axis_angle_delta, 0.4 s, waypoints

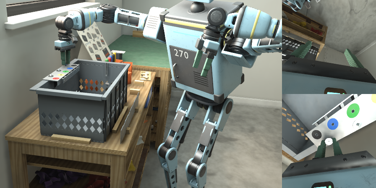R 524 -505 260, 0 0 -100, 95 31 0, 23. L 367 249 383, 16 -13 -98, 62 78 0, 110. Base. Camera 1344 902 703, -66 -66 -36, -72 69 5

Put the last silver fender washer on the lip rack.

right position: 0.0 0.0 -1.0; gripper: 1.2
left position: 0.0 0.0 0.0
base: 0.0 0.0 0.0
